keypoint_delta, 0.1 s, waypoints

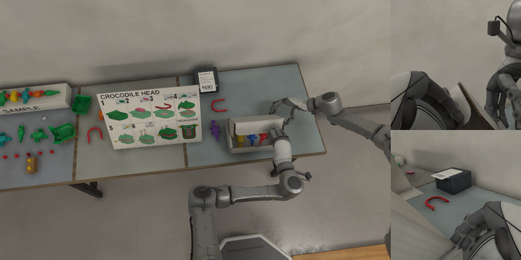R 363 1137 541, -50 79 -37, -60 0 80, 60, tips 12 12 134, 25 88 135, 7 89 135, -11 90 131. L 324 1069 417, -9 71 70, 9 71 -70, 31, tips 15 -27 134, 24 -74 135, 6 -74 135, -11 -74 131. Base. Camera 1209, -2 92 39, 100 2 0

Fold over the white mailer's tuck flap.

R500500500497500503502500496t500501500i500501500m500500500r500500500 L503477479499503498499497504t500501499i501501501m500499500r500501500 B499500500
